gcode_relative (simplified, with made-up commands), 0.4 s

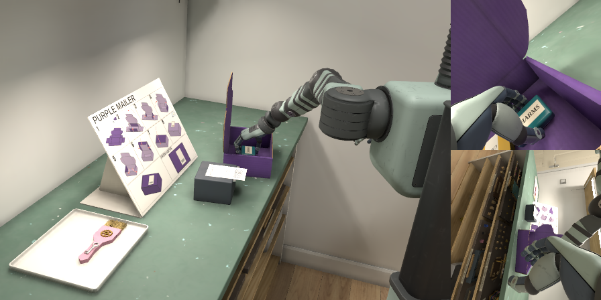R 482 -35 136, 56 23 -80, -28 96 8, 39, tips 13 13 104, 18 65 105, 4 65 105, -11 66 102. L 662 302 17, 17 -3 -98, -19 -98 -1, 46, tips 12 -10 105, 17 -68 106, 4 -68 105, -11 -68 102. Base. Camera -840 595 699, 90 -13 -41, -11 -99 7

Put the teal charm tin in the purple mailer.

T1 G91 G1 X0.0 Y0.0 Z0.0 A0.0 B0.0 C0.0 S39.8
T2 G91 G1 X0.0 Y0.0 Z0.0 A0.0 B0.0 C0.0 S60.0
T2 M100 (thumb) 0.0 14.9 -0.1
T2 M100 (index) 0.1 -11.4 -0.2
T2 M100 (middle) -0.1 -12.2 0.1
T2 M100 (ring) 0.0 -9.6 0.0
